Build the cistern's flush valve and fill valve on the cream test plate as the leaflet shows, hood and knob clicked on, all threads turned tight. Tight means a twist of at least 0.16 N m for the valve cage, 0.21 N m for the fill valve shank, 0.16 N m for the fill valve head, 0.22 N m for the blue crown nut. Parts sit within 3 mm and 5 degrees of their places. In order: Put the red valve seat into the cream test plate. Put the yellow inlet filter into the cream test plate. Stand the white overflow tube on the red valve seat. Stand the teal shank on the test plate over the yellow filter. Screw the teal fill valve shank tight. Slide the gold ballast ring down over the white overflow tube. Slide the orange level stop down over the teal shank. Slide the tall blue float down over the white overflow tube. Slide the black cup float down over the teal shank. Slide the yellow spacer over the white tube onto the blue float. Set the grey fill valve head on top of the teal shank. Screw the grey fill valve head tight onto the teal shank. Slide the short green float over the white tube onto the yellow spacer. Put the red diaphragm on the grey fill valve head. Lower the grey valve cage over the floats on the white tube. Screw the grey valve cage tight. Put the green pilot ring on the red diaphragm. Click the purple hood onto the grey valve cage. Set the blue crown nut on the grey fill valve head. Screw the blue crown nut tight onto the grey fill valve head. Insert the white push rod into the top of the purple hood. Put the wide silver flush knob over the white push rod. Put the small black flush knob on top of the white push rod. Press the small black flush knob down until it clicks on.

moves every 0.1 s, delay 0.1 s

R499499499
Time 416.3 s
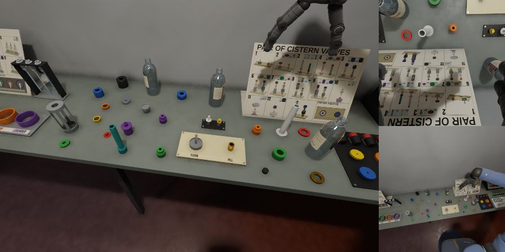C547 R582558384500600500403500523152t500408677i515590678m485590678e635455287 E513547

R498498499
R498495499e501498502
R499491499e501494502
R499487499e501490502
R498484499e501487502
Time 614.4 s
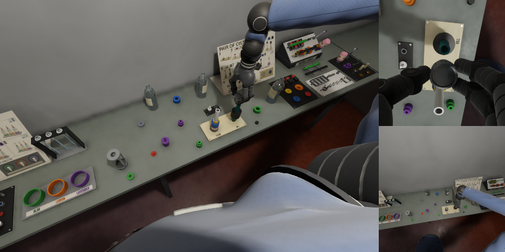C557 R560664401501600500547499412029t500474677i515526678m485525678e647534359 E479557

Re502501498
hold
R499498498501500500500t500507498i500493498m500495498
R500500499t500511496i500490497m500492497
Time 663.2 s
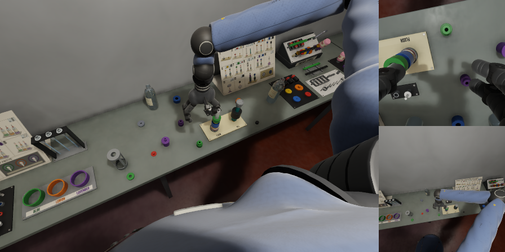C557 R512673377501600499402500480089t500438677i515549677m485550678e610545384 E479557

R475513487t500510500i500488486m500488484
R476514487500501500500t500510497i500490491m500489489
R475511488t500512490i500497497m500497495
R476514487500501501500t500512485i500497499m500498499e477511507
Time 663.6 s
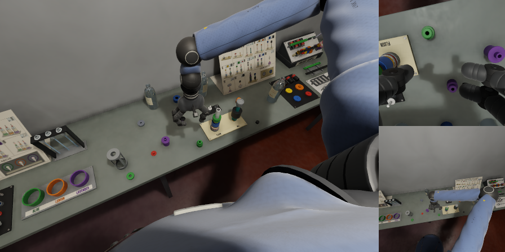C557 R501678372501600499402501482060t500451676i515532661m485533661e597548389 E479557

R476514487t500512486m500498500
R475514488t500509493m500499500
R475515487500501500500t500499504i500497499m500497499
R475513488t500494505i500499500m500499500
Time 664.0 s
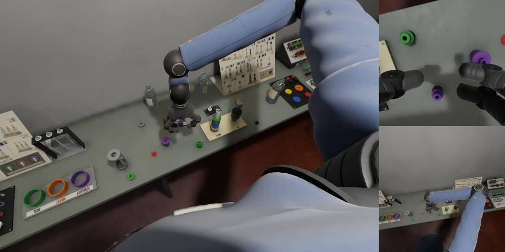C557 R491686367500600499401500483041t500467660i515530660m485531660e584555392 E479557

R476513488t500500497m500499500
R476513488501501500500t500504494i500501500e474511504
R475514487t500505495
R475514487
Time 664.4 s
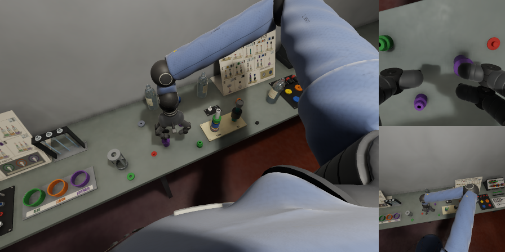C557 R480692362501600499401500484041t500466660i515529660m485530660e571560394 E479557

R475513488500501501500t500502500
R476513488
R476514488e474513499
R475514488501501500500
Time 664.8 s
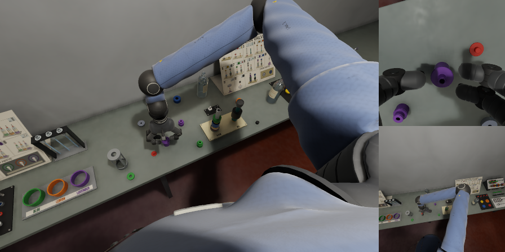C557 R469699358500600499401500486038t500469659i515529660m485529660e559567395 E479557

R475514488
R477513487
R479511490
R483509492500501501500
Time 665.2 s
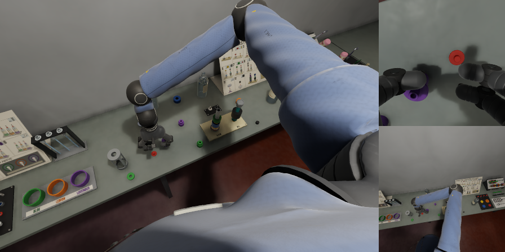C557 R459705353501600500401501487038t500469659i515529660m485529660e546573394 E479557

R489506494
R494502496
hold
hold
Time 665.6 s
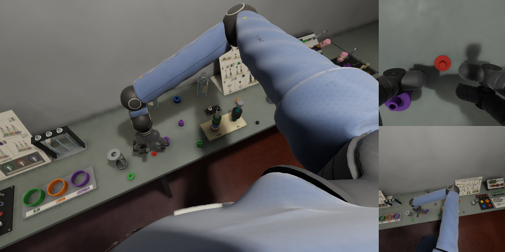C557 R454709350500600500401500487038t500469659i515530660m485529660e541576393 E479557

hold
hold
hold
R500499499
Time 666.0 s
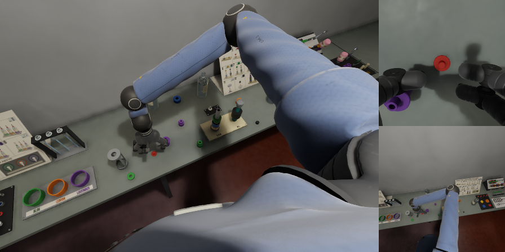C557 R454709350500600500401500487038t500469659i515530660m485529660e541576393 E479557

hold
hold
hold
R500504499
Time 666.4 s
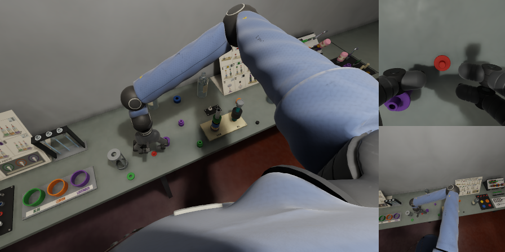C557 R454709350500600500401500487038t500469659i515530660m485529660e541576393 E479557

R500510498501500499500e496504499
R499518498
R499523498
R500522498
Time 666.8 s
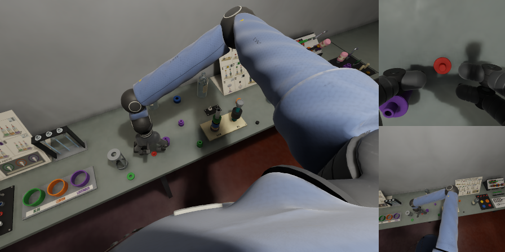C557 R454713350501600500401501487038t500469659i515530660m485529660e539579392 E479557

R499516499
R500510498
R500505499
hold
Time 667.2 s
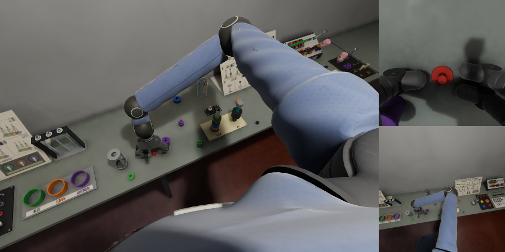C557 R454721350501600500401501487038t500469659i515529660m485529660e539584391 E479557

hold
R500500499t500505500i500496501m500496501
R500498499
Ri500495500m500495500
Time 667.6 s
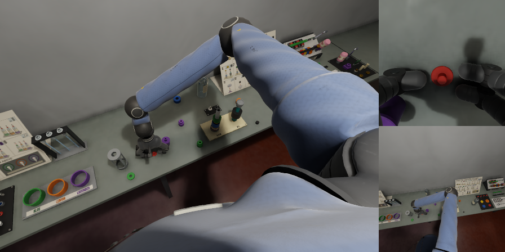C557 R454721350500600501401500487036t500470659i515529660m485528660e539585391 E479557

Rt500503500i500495500m500495500
Ri500495500m500495500
Rt500503500i500495500m500495500
Rt500503500i500495500m500495500
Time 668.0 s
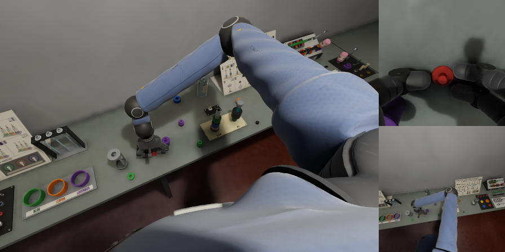C557 R454721350501600500401501487025t500475659i515522660m485522660e539584391 E479557

Rt500504500i500495500m500495500
Rt500504500i500495500m500495500
Rt500501499i500499500m500499500
Rt500503498i500498499m500497499
